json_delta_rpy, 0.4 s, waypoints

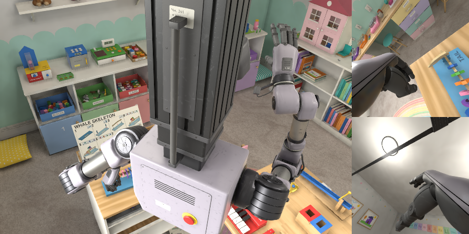R 461 -76 964, 87 49 4, -2 -3 100, 96, tips 15 -12 123, 26 105 124, 5 106 125, -16 106 122, -40 102 103. L 188 483 134, 19 -29 -94, 88 -38 29, 15, tips 15 -31 125, 22 -62 125, 5 -62 125, -11 -40 66, -27 -38 59. Base. Camera -504 -214 1388, 69 35 -64, 47 -88 2

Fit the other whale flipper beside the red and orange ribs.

{"right": {"position": {"x": 0.1, "y": -0.1, "z": -0.1}, "thumb": {"thumb_x": 0.0, "thumb_y": 0.1, "thumb_z": 0.0}, "index": {"index_x": 0.0, "index_y": -0.1, "index_z": 0.0}, "ring": {"ring_x": 0.0, "ring_y": -0.1, "ring_z": 0.0}}, "left": {"position": {"x": 20.2, "y": 85.0, "z": 2.1}, "rotation": {"roll": 16.9, "pitch": 10.5, "yaw": -11.0}, "thumb": {"thumb_x": 0.1, "thumb_y": 0.1, "thumb_z": 0.0}, "index": {"index_x": 0.1, "index_y": -0.1, "index_z": 0.6}, "ring": {"ring_x": -0.1, "ring_y": 0.2, "ring_z": -0.1}, "little": {"little_x": -0.3, "little_y": 0.1, "little_z": -0.6}}, "base": {"forward": 0.0, "left": 0.1, "turn_left": 0.0}}
